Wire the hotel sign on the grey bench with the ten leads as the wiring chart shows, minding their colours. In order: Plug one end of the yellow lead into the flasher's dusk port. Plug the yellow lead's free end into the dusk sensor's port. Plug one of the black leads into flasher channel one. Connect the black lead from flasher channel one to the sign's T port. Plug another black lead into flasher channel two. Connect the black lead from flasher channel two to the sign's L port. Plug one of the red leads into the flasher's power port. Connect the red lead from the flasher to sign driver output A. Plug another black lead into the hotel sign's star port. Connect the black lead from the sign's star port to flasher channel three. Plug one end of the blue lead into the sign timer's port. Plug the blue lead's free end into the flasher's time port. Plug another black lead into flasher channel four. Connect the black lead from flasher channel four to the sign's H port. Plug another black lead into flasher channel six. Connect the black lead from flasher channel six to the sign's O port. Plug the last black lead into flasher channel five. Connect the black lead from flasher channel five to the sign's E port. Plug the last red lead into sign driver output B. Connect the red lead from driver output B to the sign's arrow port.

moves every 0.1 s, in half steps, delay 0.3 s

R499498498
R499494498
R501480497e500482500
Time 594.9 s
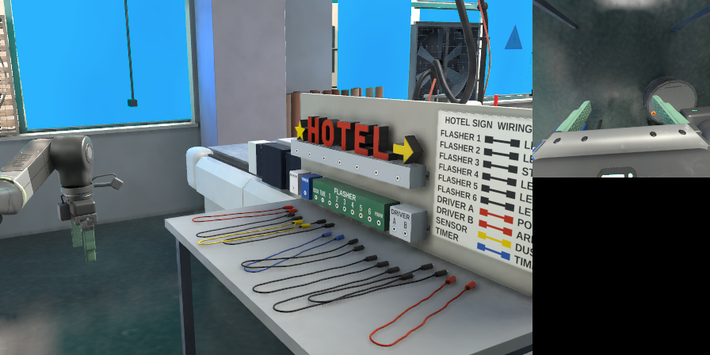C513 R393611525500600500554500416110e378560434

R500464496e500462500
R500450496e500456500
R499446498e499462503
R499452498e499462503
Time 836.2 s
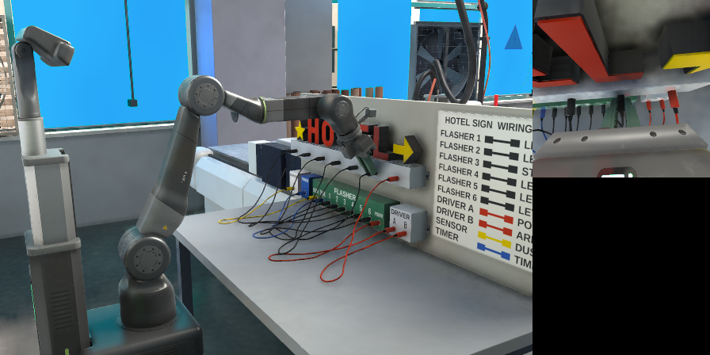C513 R576585612550583525545500411012e458524577

hold
R509500505502500495500
R499500498502500495510
R496500497501500497509
R497500499501500497500
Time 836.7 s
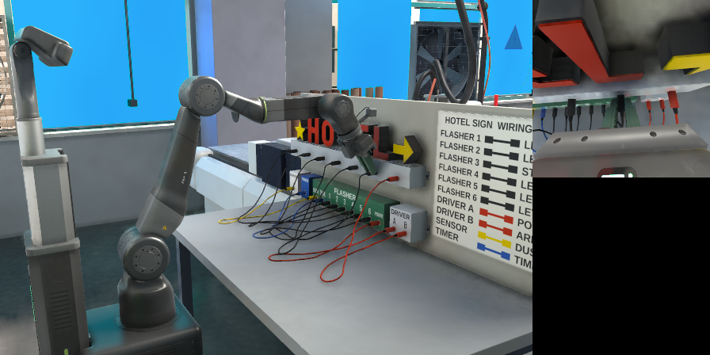C513 R576585612549583525545500411012e459525577

hold
hold
hold
hold
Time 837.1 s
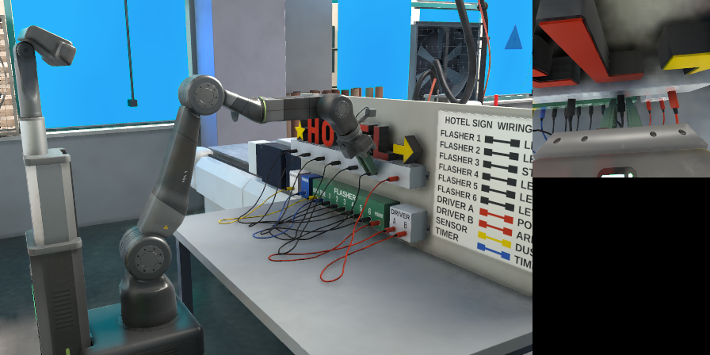C513 R576585612550583525545500411022e457524577

hold
R488488493
R473476486
R453464476
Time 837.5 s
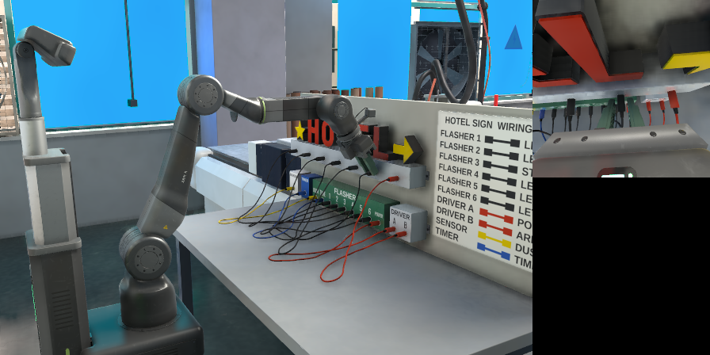C513 R576585612551582526545500411021e457524576

R436458469
R419462462
R407470456
R403476452
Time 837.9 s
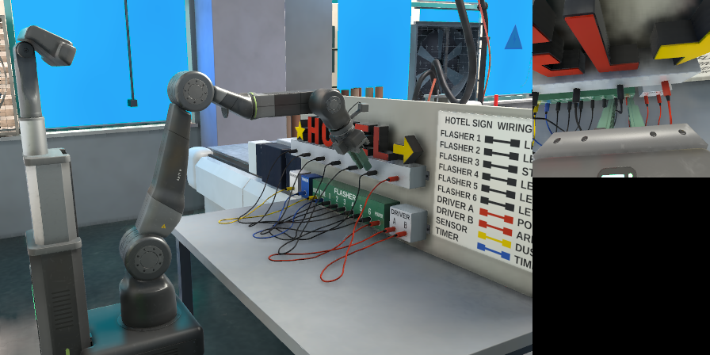C513 R569580609551582526545500411021e451521574

R403480452
R406482455
R413484458
R436488469
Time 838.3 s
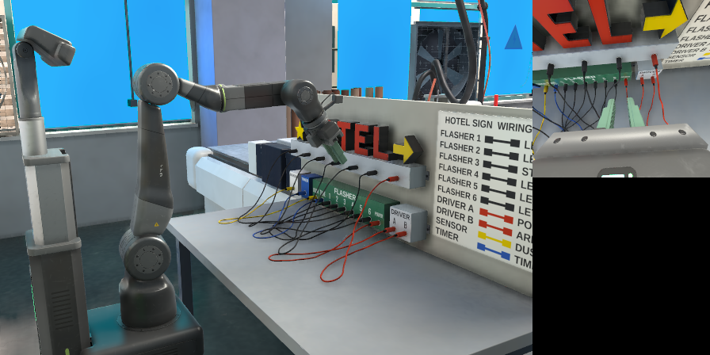C513 R549573599551582526545500411021e431516565

R462492481
R482498491
R494500496
hold
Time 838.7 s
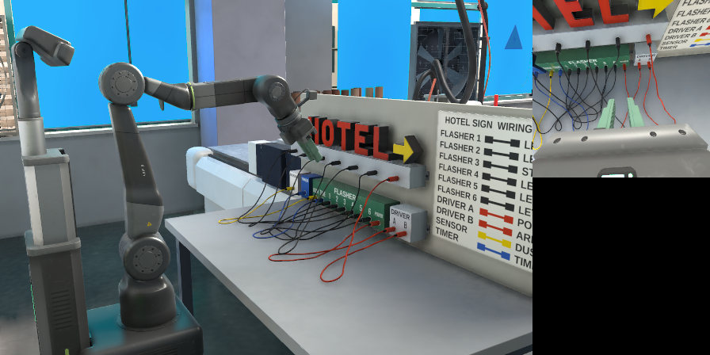C513 R533570591551582526545500411021e413515558

hold
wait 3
R501500502
hold
hold
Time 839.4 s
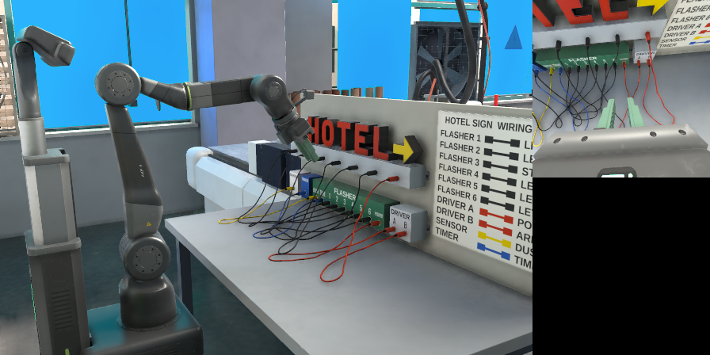C513 R531570590551582526545500411021e411516557

hold
hold
hold
hold
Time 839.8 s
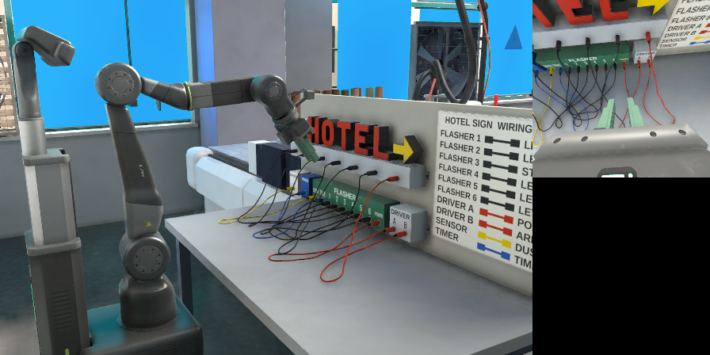C513 R531570590551582526545500411021e411516557

hold
hold
hold
hold
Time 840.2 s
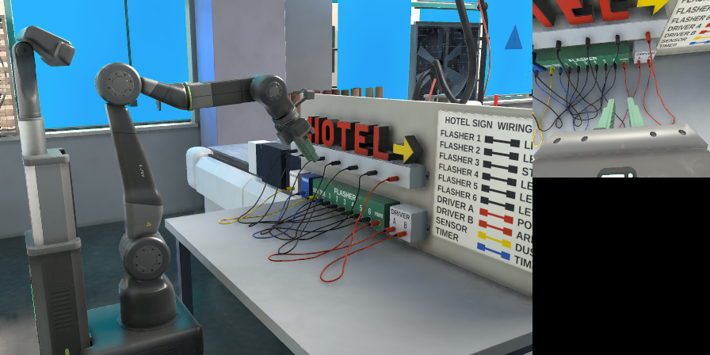C513 R531570590551582526545500411021e411516557

hold
hold
hold
hold
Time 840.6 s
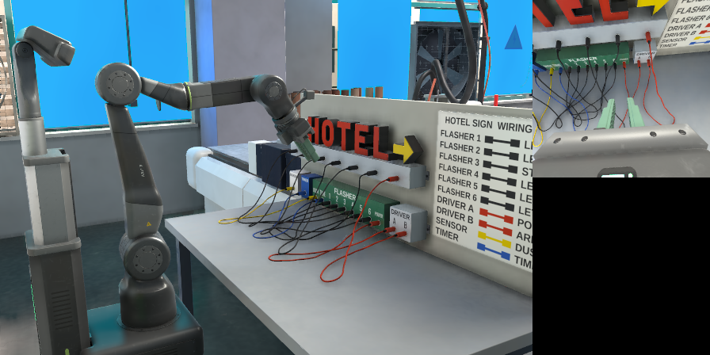C513 R531570590551582526545500411021e411516557

done
